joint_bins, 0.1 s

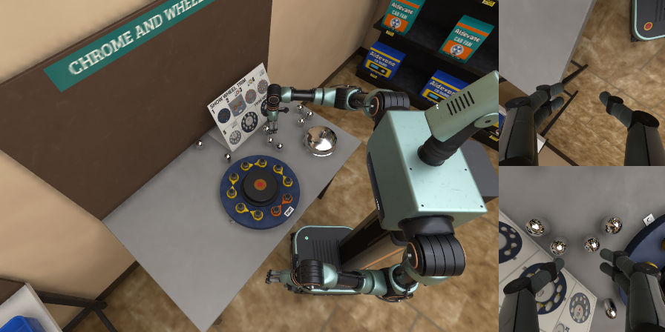R joints 3 49 85 49 -89 -105, 424 -522 126, 0 0 -100, -20 98 0, 52, tips 0 -35 145, 12 34 147, -12 35 147. L joints -12 5 127 4 -94 -12, 413 250 162, 35 0 -94, -91 25 -33, 52, tips 0 35 146, 12 -34 146, -12 -34 146. Torso joints 848. Base. Camera 525 396 1292, 1 -50 -87, -100 -2 0

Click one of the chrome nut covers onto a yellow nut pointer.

127 136 116 138 136 127 107 128 128 128 128 128 128 128 128 128 128 128 128 128 128 128 107 128 128 128 128 128 128 128 128 128 128 128 128 128
